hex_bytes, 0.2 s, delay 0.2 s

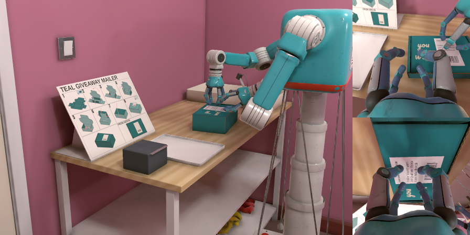R 182 425 1790, -2 100 -4, 39 -3 -92, 42, tips 0 -30 126, 26 0 124, 0 25 123, -25 0 124. L 216 397 1640, -83 45 32, -4 -63 78, 40, tips 0 27 123, 27 0 123, 0 -26 123, -27 0 123. Base. Camera 535, 0 27 96, 100 0 0

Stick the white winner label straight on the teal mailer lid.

80480C873800800800B8A80080080080080080080080080080080080094F73783489675C7FAAEC800800800800800800800800800800800800800800800
